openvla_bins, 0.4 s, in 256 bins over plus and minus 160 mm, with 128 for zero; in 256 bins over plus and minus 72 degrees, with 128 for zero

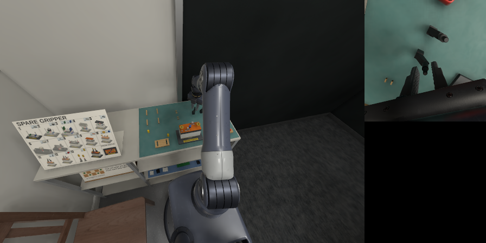R 93 -100 895, -1 62 79, 85 43 -32, 27. Base. Head -13 52. Camera 732, 1 -62 -79

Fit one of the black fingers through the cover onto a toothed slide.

128 134 136 128 128 128 62 128 128 128 128 128
